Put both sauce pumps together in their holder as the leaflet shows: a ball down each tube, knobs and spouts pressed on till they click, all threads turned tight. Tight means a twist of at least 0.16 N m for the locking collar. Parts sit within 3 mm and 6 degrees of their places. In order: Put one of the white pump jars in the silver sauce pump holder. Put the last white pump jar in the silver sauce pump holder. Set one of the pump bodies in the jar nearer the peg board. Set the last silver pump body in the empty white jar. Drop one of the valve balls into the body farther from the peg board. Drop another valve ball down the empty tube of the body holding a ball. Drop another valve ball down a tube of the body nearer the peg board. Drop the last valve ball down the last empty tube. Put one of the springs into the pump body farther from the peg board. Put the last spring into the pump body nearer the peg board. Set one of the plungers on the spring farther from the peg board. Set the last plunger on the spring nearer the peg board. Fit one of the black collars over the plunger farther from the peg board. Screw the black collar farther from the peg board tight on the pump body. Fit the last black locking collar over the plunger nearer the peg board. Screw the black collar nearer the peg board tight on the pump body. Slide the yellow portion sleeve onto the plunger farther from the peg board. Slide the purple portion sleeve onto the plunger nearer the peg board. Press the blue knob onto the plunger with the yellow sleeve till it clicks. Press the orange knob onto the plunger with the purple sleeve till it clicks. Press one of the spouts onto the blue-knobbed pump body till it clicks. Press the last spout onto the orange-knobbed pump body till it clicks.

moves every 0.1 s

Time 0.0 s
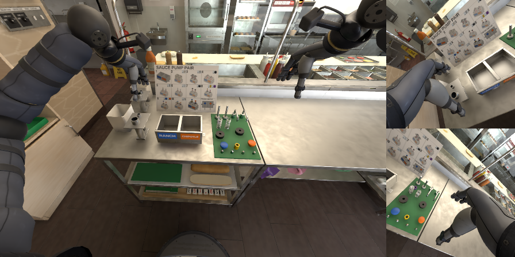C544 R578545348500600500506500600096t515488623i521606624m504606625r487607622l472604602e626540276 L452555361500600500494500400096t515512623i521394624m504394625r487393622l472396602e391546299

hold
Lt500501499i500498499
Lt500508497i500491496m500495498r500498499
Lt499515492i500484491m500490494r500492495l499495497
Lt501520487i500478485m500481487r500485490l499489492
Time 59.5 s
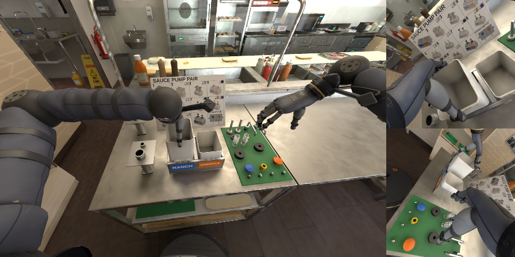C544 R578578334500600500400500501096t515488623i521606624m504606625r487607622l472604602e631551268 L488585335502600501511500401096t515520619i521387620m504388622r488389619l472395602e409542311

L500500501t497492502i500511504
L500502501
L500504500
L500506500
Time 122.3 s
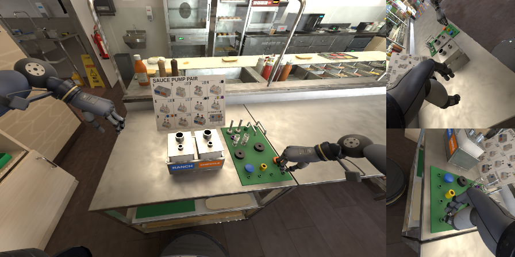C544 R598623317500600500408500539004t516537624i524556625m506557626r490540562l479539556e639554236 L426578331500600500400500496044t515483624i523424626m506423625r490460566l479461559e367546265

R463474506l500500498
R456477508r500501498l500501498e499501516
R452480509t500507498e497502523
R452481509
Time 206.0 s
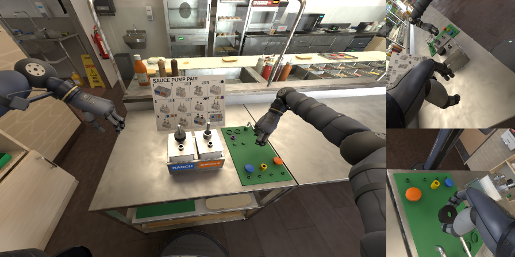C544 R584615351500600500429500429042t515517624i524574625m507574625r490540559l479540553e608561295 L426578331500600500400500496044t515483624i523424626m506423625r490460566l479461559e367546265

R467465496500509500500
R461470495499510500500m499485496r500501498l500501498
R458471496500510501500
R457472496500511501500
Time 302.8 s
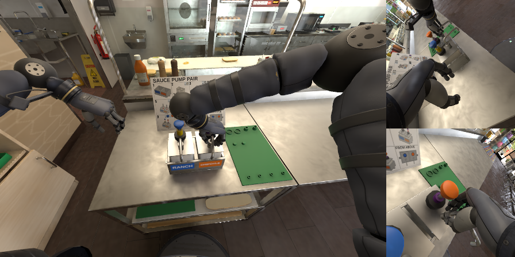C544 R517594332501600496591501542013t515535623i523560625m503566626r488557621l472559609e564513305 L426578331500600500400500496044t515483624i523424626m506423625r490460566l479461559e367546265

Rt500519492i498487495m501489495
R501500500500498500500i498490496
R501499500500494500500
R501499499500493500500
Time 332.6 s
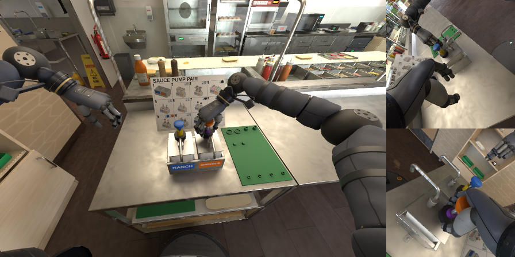C544 R517596345496600494407494463041t515519624i524575625m506575625r490543556l478541551e595551304 L426572331501600500400501496040t515481625i523426626m506425625r490459566l479460559e368545266

L500500501
hold
Rt504529492i499486497m500487496 L500500500
Rt501510498i500495499m500495499
R500499500t500499500i500501500m500501500
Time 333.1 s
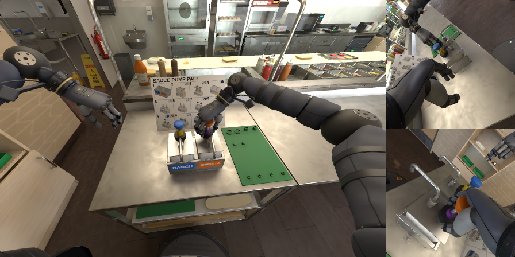C544 R517596345496600494407494463043t515518624i524575625m506576625r490543556l478541551e595551304 L426572331500600500400500496040t515481625i523426626m506425625r490459566l479460559e368545267

Rt500498500i499502500m500502500
R500499500t500497500i499503500m500503500
R500499500t500497500i500504500m500504500
Rt500491500i500508500m500508500r500498503l500499504
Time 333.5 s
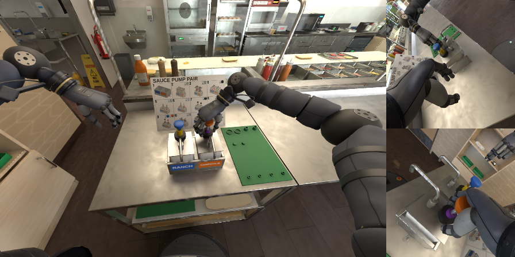C544 R516596345496600494407494464050t515514624i524579625m506580625r490543556l478541551e595551304 L426572331500600500400500496040t515481625i523426626m506425625r490459566l479460559e368545267

Rt500494500i500506500m500505500r500498506l500499503
R500498500t500497500i500503500r500499505l501498506
R500490500r500500503l500500503
R500481500r500500502l500500503
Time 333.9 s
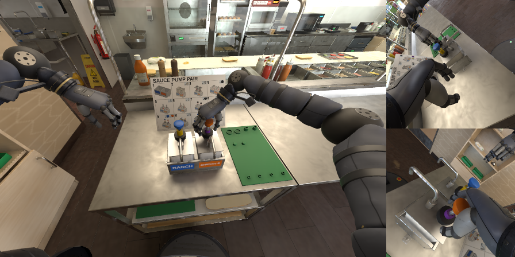C544 R516593345496600494407494464059t515509624i524584625m506584625r490541562l478540556e595550304 L426572331500600500400500496040t515481625i523426626m506425625r490459566l479460559e368545266

R501473500t500501500r500500502l500500502
R501466500r500500502
R501461500500502500500r500500502e499478499
R501462499500506499500r500500502l501500501 Le500497499
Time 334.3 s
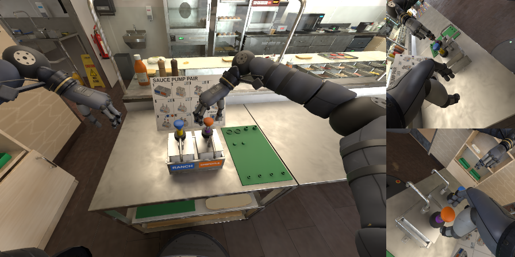C544 R517577345496600494406494466059t515510624i524584625m506584625r490541564l478540558e594543304 L426572331500600500400500496040t515481625i523426626m506425625r490459566l479460559e368545267

R501475497500518499500
R501490495500529499500r500499501l501500501 L500499499500500500500
R502498495500534498500r500499501 L501500499
R501499495500535498500
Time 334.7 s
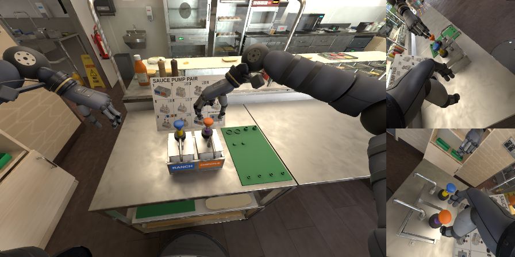C544 R517573344497600496400497502059t515510624i524584625m506584625r490540566l479540559e603537298 L426572331500600500400500496040t515481625i523426626m506425625r490459566l479460559e368544266

R500499495500536499500
R500499494501536499500e514475482
R500499494501535498500e507469484 L500500500
R500498494500535498500e500469488
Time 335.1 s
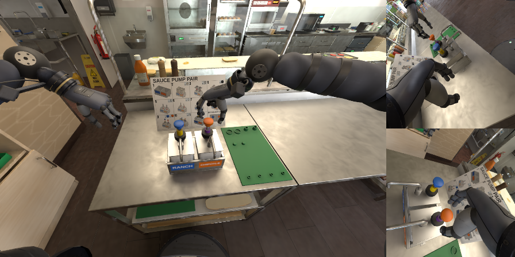C544 R517573341498600499419499559059t515510624i524584625m506584625r490540566l479540559e609526291 L426572331500600500400500496040t515481625i523426626m506425625r490459566l479460559e368544266

R500498495500536499500e494470491
R500499496500536499500
R500500495500536498500
R499500495500536499500
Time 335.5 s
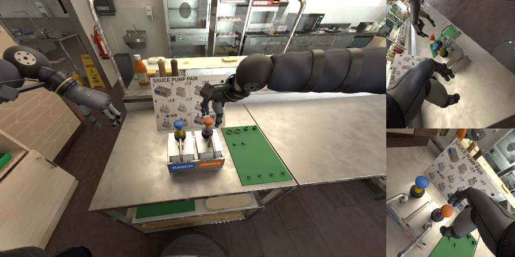C544 R518572339500600500462500592059t515510624i524584625m506584625r490540566l479540559e604514289 L426572331500600500400500496040t515481625i523426626m506425625r490459566l479460559e368544266

R499500495500536500500e474477504
R500500495500536500500e470478505
R500500494500536499500e468481507
R499501494500535500500e466484508
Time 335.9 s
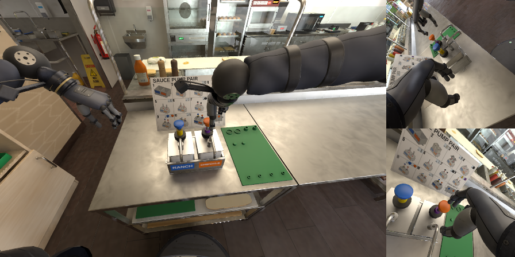C544 R517572337499600501515500599059t515510624i524584625m506584625r490540566l479540559e592505291 L426572331500600500400500496040t515481625i523426626m506425625r490459566l479460559e368544266

R499501494499535500500e465486507
R500501494499536500500e465490507
R500501494499536500500e466493507
R500501495499535499500e467495506
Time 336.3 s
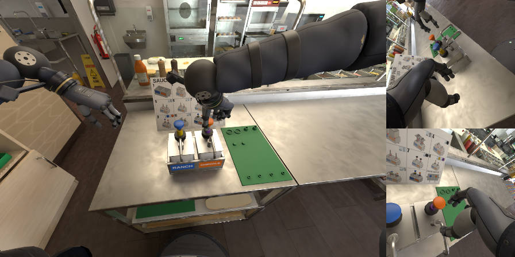C544 R517573334499600500565501576059t515510624i524584625m506584625r490540566l479540559e577500294 L426572331500600500400500496040t515481625i523426626m506425625r490459566l479460559e368544266

R500500495500534499500
R499500495500531500500
R499501496499524500500
R500501497499516499500
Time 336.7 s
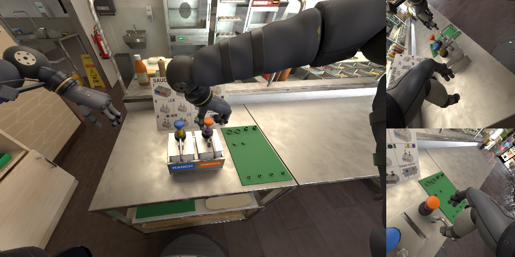C544 R517573332500600500590500543059t515510624i524584625m506584625r490540566l479540559e567500296 L426572331500600500400500496040t515481625i523426626m506425625r490459566l479460559e368544266

R501501498500508500500
hold
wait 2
Ri500501500
Rt500495501i500506501m500503501r500499505l500499501
